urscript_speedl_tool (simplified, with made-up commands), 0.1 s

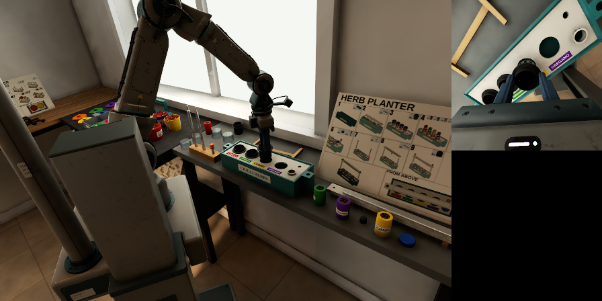R 70 492 861, 0 100 0, 13 0 -99, 42. Base. Camera 624, -7 50 86, 99 14 0

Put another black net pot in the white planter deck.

speedl(in_tool([0.000, 0.000, 0.000, 0.00, 0.00, 0.00]), a=5)
rq_move(177)
set_base([0.000, 0.000, 0.00])
